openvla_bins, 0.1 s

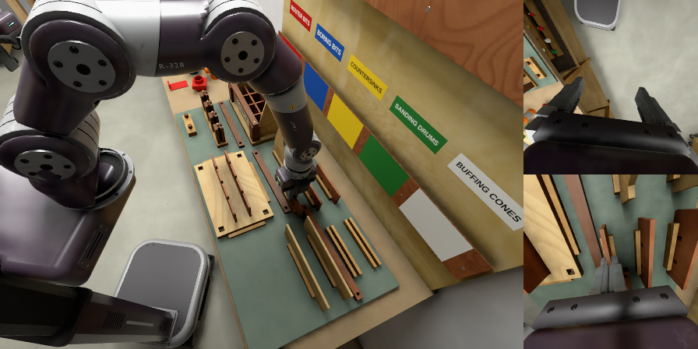R 87 55 711, 0 56 83, 92 -32 22, 5. L -613 -286 645, 0 55 83, -99 -11 7, 94. Base. Camera 679, 0 -55 -83

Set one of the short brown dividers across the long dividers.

128 127 127 128 128 128 0 128 128 128 128 128 128 255 128 128 128
